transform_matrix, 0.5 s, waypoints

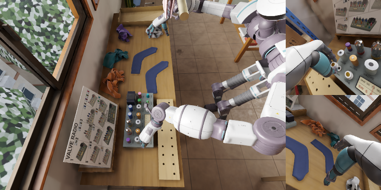R 708 -295 1052, 0 0 -100, 100 0 0, 119, tips 21 -14 152, 30 130 154, 6 130 155. L 850 485 915, 1 0 -100, -61 -79 0, 17, tips 22 -40 153, 33 -76 155, 9 -77 154. Base. Camera 817 735 1867, 4 -51 -86, -100 4 -7
right matrix: -0.001 1.000 0.000 0.708 1.000 0.001 0.000 -0.295 0.000 0.000 -1.000 1.052; gripper: 0.119; thumb: 0.021 -0.014 0.152; index: 0.030 0.130 0.154; middle: 0.006 0.130 0.155
left matrix: 0.790 -0.613 0.008 0.850 -0.613 -0.790 -0.001 0.485 0.007 -0.004 -1.000 0.915; gripper: 0.017; thumb: 0.022 -0.040 0.153; index: 0.033 -0.076 0.155; middle: 0.009 -0.077 0.154
base: 0.000 0.000 0.000

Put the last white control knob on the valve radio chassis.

right matrix: 0.000 1.000 -0.001 0.708 1.000 0.000 0.000 -0.295 0.000 -0.001 -1.000 1.052
left matrix: 0.790 -0.612 0.026 0.851 -0.613 -0.790 0.005 0.484 0.018 -0.020 -1.000 0.883; gripper: 0.002; thumb: 0.022 -0.049 0.150; index: 0.033 -0.072 0.153; middle: 0.009 -0.073 0.152
